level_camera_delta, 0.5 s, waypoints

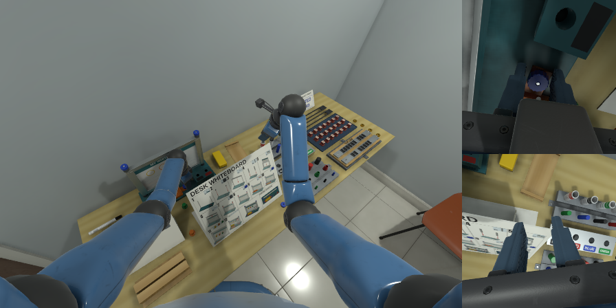R 136 570 553, -20 90 38, 52 -23 82, 33. L -228 879 500, 0 100 0, 71 0 -70, 33. Base. Head 0 52. Camera 918, 0 78 62, 100 0 0

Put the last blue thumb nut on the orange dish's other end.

R500499500499500500500 L510440490500500500500 B500500500 E500500
